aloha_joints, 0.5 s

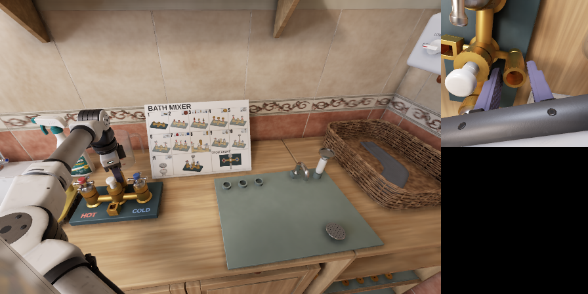R joints -97 97 93 63 83 91 66, 509 592 972, 0 0 -100, 53 85 0, 35. Torso joints 668. Base. Head 28 37. Camera 247 41 1474, 70 37 -61, 47 -88 0
[-1.691, 1.687, 1.623, 1.092, 1.443, 1.581, 1.158, 0.32, 0.668, 0.000, 0.000, 0.000, 0.487, 0.651]

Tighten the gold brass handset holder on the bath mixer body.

[-1.688, 1.712, 1.664, 1.095, 1.407, 1.556, 0.014, 0.32, 0.668, 0.000, 0.000, 0.000, 0.486, 0.651]
